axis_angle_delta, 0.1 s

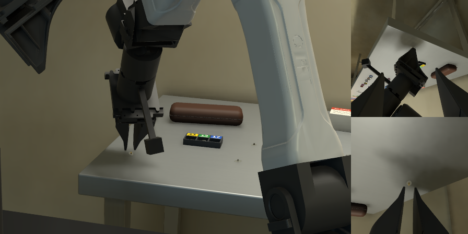R 441 -2 20, 56 27 -78, -44 90 0, 13. L 346 129 165, 34 -51 -79, 80 59 -4, 75. Camera -463 -259 332, 94 19 -27, 21 -98 5

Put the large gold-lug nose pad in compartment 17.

right position: 0.1 0.0 -0.6; gripper: 1.3
